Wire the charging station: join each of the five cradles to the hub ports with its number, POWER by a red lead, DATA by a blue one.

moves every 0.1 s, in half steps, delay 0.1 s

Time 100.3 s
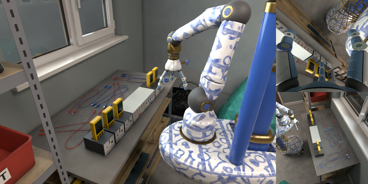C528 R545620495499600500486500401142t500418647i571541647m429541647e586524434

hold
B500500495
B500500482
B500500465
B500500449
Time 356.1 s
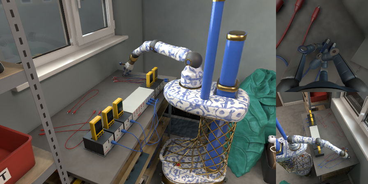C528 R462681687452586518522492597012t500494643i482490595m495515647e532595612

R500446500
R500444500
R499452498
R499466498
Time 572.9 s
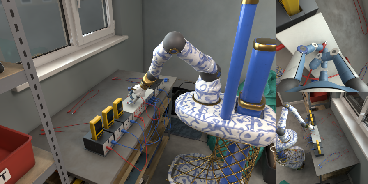C528 R482661522440579510498486599011t500494642i482490595m495514646e540552463

R514446498
R513444497
R511454498
R507466499
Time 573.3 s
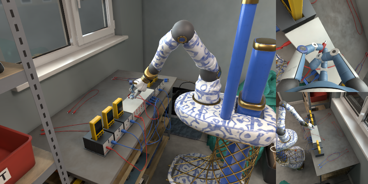C528 R485650522440579510498486599011t500494642i482490595m495514646e550541467

R503482500
hold
R500498500
hold
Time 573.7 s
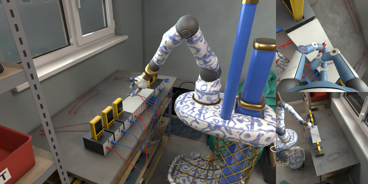C528 R486647522440579510498486599011t500494642i482490595m495514646e553538468

hold
B494503500
B485508500
B475512500
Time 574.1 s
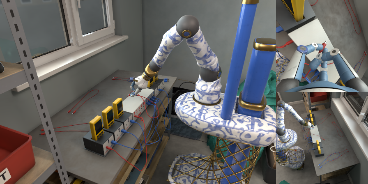C528 R487648519440579510498486599011t500494642i482490595m495514646e555538466

B468516500
B464518500
B464518500
B467516500
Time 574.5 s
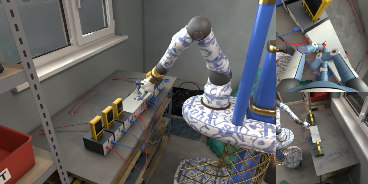C528 R497647506440579510498486599011t500494642i482490595m495514646e565538452

B474513500
B484508500
hold
hold
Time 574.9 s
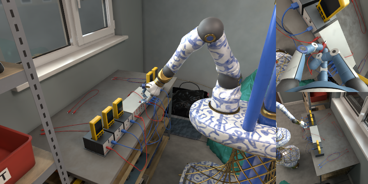C528 R503647499440579510498485599011t500494642i482490595m495514646e570538445

hold
hold
hold
hold
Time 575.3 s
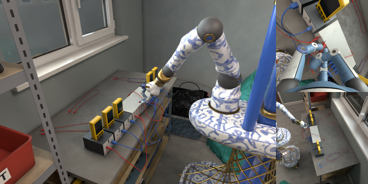C528 R502647499440579510498486599011t500494642i482490595m495514646e570538446

R505504512487504500500
R510510523472510501500
R516520534456516501500
R523528533446518504500
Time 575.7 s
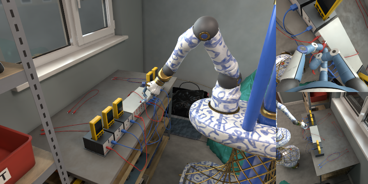C528 R504650503439580499505505600011t500494642i482490595m495514646e565538455

R527542522440520507500
R527554503438522511500
R519566489442524515500
R511572480449526517500e420594569
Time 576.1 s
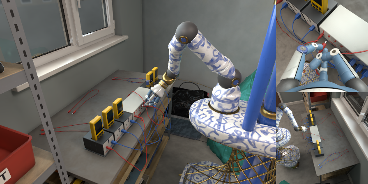C528 R509661504431568477518547586011t500494642i482490595m495514646e549550474

R506562479465528514500
R501546483481524511500
R492528497491514505500
R481516508
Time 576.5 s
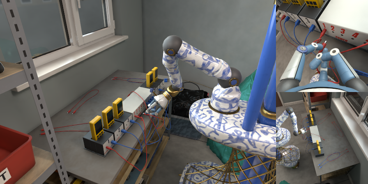C528 R508671501422558477526564573011t500494642i482490595m495514646e540563480

R481506511
R485500507
R493498504
hold
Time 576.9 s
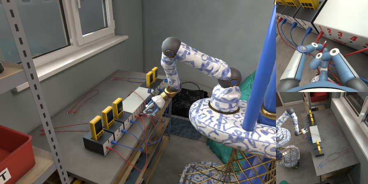C528 R505671502422558477526564572011t500494642i482490595m495514646e539564481

hold
R490504506500502500500
R479506510
R481504508
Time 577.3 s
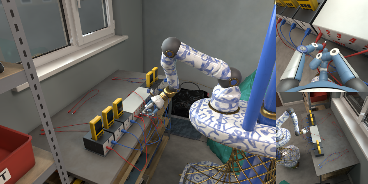C528 R503672504422558478527564572011t500494642i482490595m495514646e539564481

R487502506
R493500504
R495500504
hold
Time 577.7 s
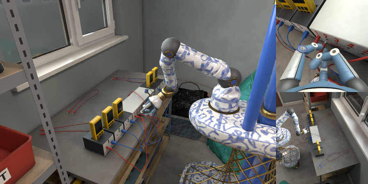C528 R500672505422558478527564572011t500494642i482490595m495514646e539565482

hold
hold
hold
hold
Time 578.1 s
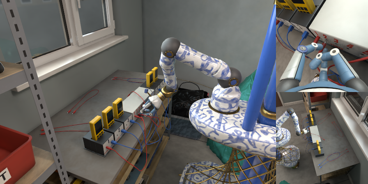C528 R500672505422558478527564572011t500494642i482490595m495514646e539565482

hold
hold
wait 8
R498498501498500501500
R496498501
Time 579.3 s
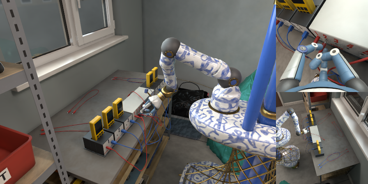C528 R500672505422558478527564572011t500494642i482490595m495514646e539565482

R494500502
R494500502
R495500504
hold
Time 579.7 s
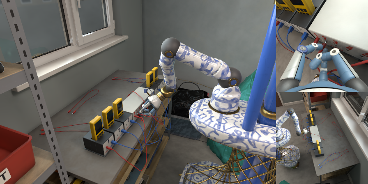C528 R499672505421558478527564572011t500494642i482490595m495514646e539565482

R497498503
hold
hold
R497500500
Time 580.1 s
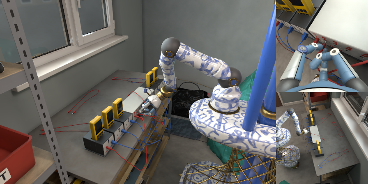C528 R499672506422558478527564572011t500494642i482490595m495514646e539565482

hold
hold
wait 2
R497500503
R495500504
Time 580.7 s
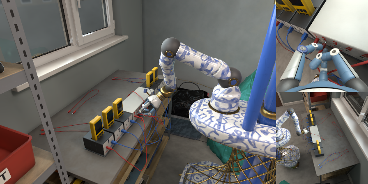C528 R499672505422558478527564572011t500494642i482490595m495514646e539565482

R495500504
R493502504
R491502505
hold
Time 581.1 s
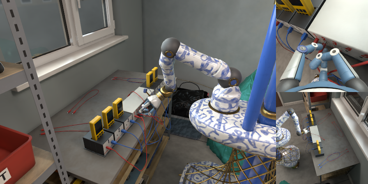C528 R499673506422558477527564572011t500494642i482490595m494513646e539565483

R494500505
hold
hold
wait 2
R494500505502498506500e494512500
